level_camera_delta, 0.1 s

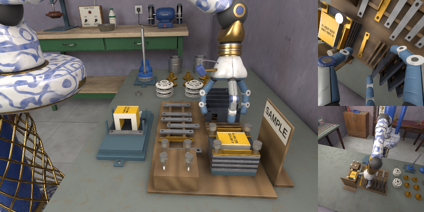R 175 286 494, -2 96 -27, 8 27 96, 101, tips 0 -56 148, 54 27 147, -53 26 147. Base. Camera 355, -2 47 88, 100 3 0

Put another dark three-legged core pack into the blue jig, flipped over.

R499486500500500500486t500500500i488497500m512497501 B500500500
